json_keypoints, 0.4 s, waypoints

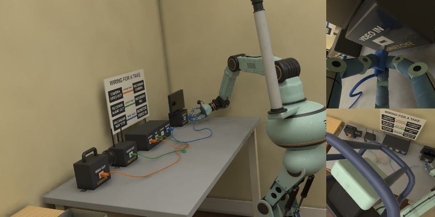R 643 38 47, 40 88 -26, -6 -26 -96, 8, tips 0 -12 143, 6 10 147, -8 9 147. Base. Camera -947 1654 587, 74 -64 -20, -67 -73 -12
{"arm": {"points": [594.6, -67.1, 78.6, 643.8, 41.8, 60.4, 642.0, 34.5, 33.6], "thumb": [0.0, -12.1, 143.5], "index": [6.3, 9.8, 147.4], "middle": [-8.2, 8.7, 147.2]}, "base": [0.0, 0.0, 0.000]}

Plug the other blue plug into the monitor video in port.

{"arm": {"points": [601.4, -58.9, 73.8, 651.0, 49.0, 53.9, 650.4, 43.9, 34.5], "thumb": [0.0, 8.7, 130.4], "index": [-1.8, -9.6, 138.2], "middle": [-0.5, -9.9, 138.0]}}
